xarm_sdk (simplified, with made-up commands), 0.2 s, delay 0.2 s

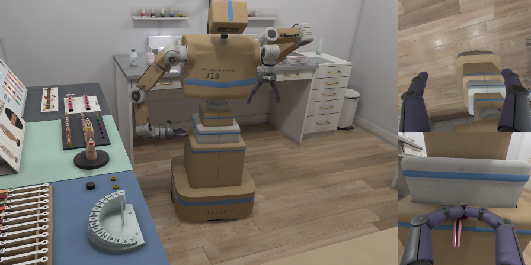R 5 -165 500, -4 100 -5, 100 4 -1, 0, tips 0 -9 130, 0 6 131. L 385 136 847, 0 0 -100, 0 -100 0, 126, tips 0 75 146, 0 -74 147. Base. Camera 1880 -472 1412, -89 18 -43, 17 98 5
right.set_servo_cartesian([5.0, -165.5, 500.0, -173.0, -86.9, 85.3])
right.set_gripper_position(0)
right.move_thumb(0.0, -9.1, 129.9)
right.move_index(0.0, 6.4, 130.7)
left.set_servo_cartesian([385.0, 135.8, 846.5, -179.7, 0.0, -0.1])
left.set_gripper_position(850)
left.move_thumb(0.0, 74.6, 146.0)
left.move_index(0.0, -74.0, 146.6)
base.move(0.0, 0.0, 0.0)

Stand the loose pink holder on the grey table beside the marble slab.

right.set_servo_cartesian([2.5, -166.2, 499.9, -181.3, -86.9, 93.3])
right.move_thumb(0.0, -7.4, 129.0)
right.move_index(0.0, 4.2, 129.5)
left.set_servo_cartesian([385.1, 135.8, 846.6, -179.7, 0.0, -0.1])
